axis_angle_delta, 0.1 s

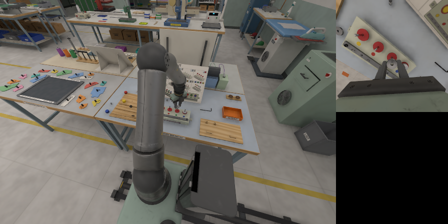R 28 -516 102, 0 0 -100, -71 -71 0, 29. Base. Camera -48 75 736, 16 -62 -77, -97 -25 0

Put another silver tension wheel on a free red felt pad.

position: 0.0 0.0 -0.2; rotation: -0.40 0.09 0.91 0.1; gripper: 2.2
